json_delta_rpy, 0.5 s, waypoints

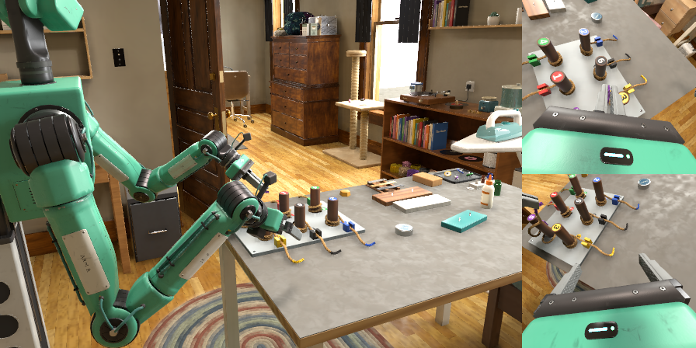R 549 -254 940, 63 43 -64, 56 -83 0, 110. L 614 -1 961, 61 -44 -65, -59 -81 0, 6. Base. Camera 145 -1182 1420, 35 89 -31, 93 -37 -3

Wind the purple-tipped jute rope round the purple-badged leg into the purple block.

{"right": {"position": {"x": -0.1, "y": 0.4, "z": 0.1}}, "left": {"position": {"x": 62.5, "y": 93.2, "z": -28.6}, "rotation": {"roll": 0.1, "pitch": 0.0, "yaw": 2.1}, "grip": 0.00}}
